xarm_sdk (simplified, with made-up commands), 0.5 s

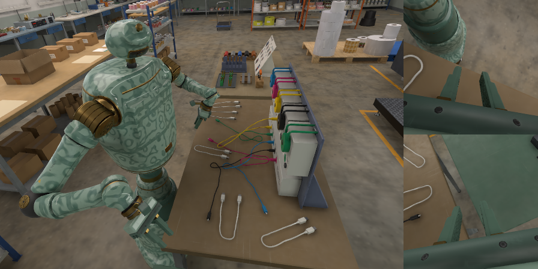R 369 -397 1022, 67 0 -75, 1 -100 1, 32. L 138 321 937, -41 -19 -89, -43 90 0, 32. Base. Camera 653 -685 1674, -35 73 -58, 92 40 -5
right.set_servo_cartesian([369.0, -396.6, 1022.2, 179.2, -41.7, 1.0])
right.set_gripper_position(246)
left.set_servo_cartesian([138.1, 321.1, 936.6, 179.8, -27.2, -154.5])
left.set_gripper_position(251)
base.move(0.0, 0.0, 0.0)

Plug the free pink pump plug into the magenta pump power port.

right.set_servo_cartesian([369.2, -396.8, 1022.1, 179.2, -41.8, 0.9])
left.set_servo_cartesian([192.1, 290.1, 941.6, 180.4, -37.1, -186.7])
base.move(0.1, 0.0, 0.0)
